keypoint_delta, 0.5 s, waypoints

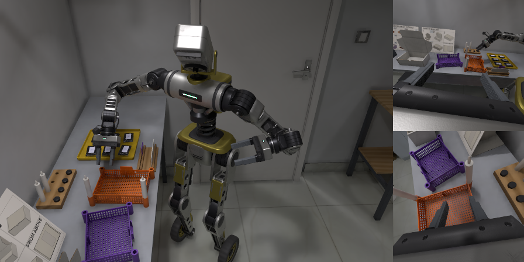R -414 910 1095, -7 76 -64, -99 1 11, 49. L 141 726 919, -96 27 -4, 0 14 99, 110. Base. Camera 1070, 0 56 83, 100 1 0

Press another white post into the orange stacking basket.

R380508484403500499433500572 L500500500
